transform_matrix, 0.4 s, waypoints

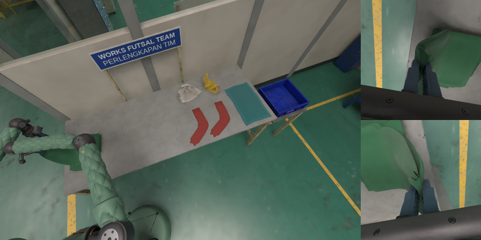R 808 356 1081, 17 0 -98, 3 100 0, 9. L 939 351 1082, -5 0 -100, -4 -100 0, 9. Base. Camera 93 -632 2160, 46 -8 -88, -33 -94 -9
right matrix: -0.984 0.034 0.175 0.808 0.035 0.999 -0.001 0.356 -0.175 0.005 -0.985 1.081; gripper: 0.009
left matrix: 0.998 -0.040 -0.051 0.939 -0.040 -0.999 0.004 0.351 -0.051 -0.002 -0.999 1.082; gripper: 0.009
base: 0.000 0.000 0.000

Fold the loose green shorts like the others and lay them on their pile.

right matrix: -0.984 0.028 0.177 0.810 0.028 1.000 0.001 0.360 -0.177 0.006 -0.984 1.079; gripper: 0.006
left matrix: 0.998 -0.033 -0.049 0.941 -0.033 -0.999 -0.003 0.354 -0.049 0.005 -0.999 1.079; gripper: 0.004
base: 0.000 0.001 0.001
